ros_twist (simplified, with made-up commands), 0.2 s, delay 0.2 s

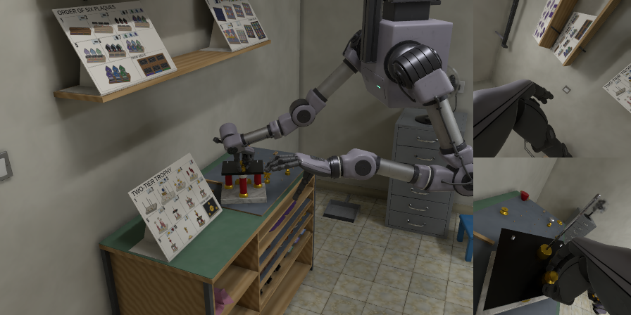R 514 -393 180, 1 0 -100, -63 -78 -1, 20, tips 13 28 124, 22 63 125, 5 63 125, -12 43 56, -28 40 51. L 420 286 427, 76 4 -65, -65 20 -73, 96, tips 15 12 123, 26 -105 124, 5 -106 125, -16 -106 122, -40 -102 103. Base. Camera 565 1410 975, -1 -92 -38, -100 3 -4

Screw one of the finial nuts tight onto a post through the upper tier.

right_twist: {linear: {x: 0.003, y: 0.002, z: -0.004}, angular: {x: 0.01, y: -0.01, z: 2.05}}
right_gripper: {position: 0.023}
right_thumb: {thumb_x: 0.008, thumb_y: -0.004, thumb_z: 0.002}
right_index: {index_x: 0.000, index_y: 0.000, index_z: 0.000}
right_middle: {middle_x: 0.000, middle_y: 0.000, middle_z: 0.000}
right_ring: {ring_x: 0.000, ring_y: -0.008, ring_z: 0.028}
right_little: {little_x: 0.001, little_y: -0.008, little_z: 0.023}
left_twist: {linear: {x: 0.000, y: 0.000, z: 0.000}, angular: {x: 0.00, y: 0.00, z: 0.00}}
left_gripper: {position: 0.096}
left_thumb: {thumb_x: 0.000, thumb_y: 0.000, thumb_z: 0.000}
left_index: {index_x: 0.000, index_y: 0.000, index_z: 0.000}
left_middle: {middle_x: 0.000, middle_y: 0.000, middle_z: 0.000}
left_ring: {ring_x: 0.000, ring_y: 0.000, ring_z: 0.000}
left_little: {little_x: 0.000, little_y: 0.000, little_z: 0.000}
cmd_vel: {linear: {x: 0.000, y: 0.000}, angular: {z: 0.00}}
